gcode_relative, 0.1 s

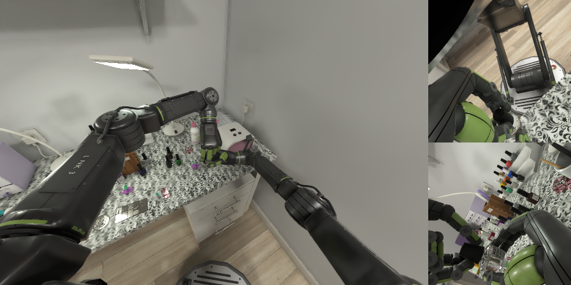R 479 89 869, -76 63 15, 61 78 -14, 30, tips 16 21 125, 24 66 125, 8 66 125, -10 43 56, -22 42 51. L 470 95 912, -9 12 -99, 94 34 -4, 13, tips 15 -30 124, 24 -57 125, 6 -60 125, -10 -43 56, -22 -42 51. Base. Head 7 42. Camera 107 10 1329, 73 9 -68, 12 -99 0

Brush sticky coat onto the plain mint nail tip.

T1 G91 G1 X0.0 Y0.0 Z0.0 A0.0 B0.0 C0.0 S15.1
T2 G91 G1 X0.0 Y0.0 Z0.0 A0.0 B0.0 C0.0 S0.3
T2 M100 (thumb) -0.1 -1.1 -0.1
T2 M100 (index) 0.1 1.2 -0.1
